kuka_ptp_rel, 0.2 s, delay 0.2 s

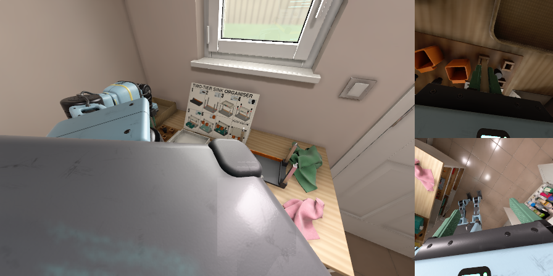R joints 149 58 -88 112 -55 113 -118, 350 -289 458, 1 1 -100, 0 -100 -1, 110. L joints 119 126 -107 66 -91 79 -104, 3 811 93, 0 0 -100, 70 72 0, 14. Torso joints 460. Base. Head 72 42. Camera 106 80 584, 23 71 -67, 95 -31 0

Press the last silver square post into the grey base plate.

R: PTP_REL {A1 0.18, A2 -0.18, A3 0.09, A4 -0.12, A5 0.11, A6 0.10, A7 0.12}
L: PTP_REL {A1 -2.51, A2 1.71, A3 5.50, A4 7.21, A5 -0.29, A6 3.75, A7 5.27}
L: GRIP(0.5)
SET_torso({t1 -0.8})
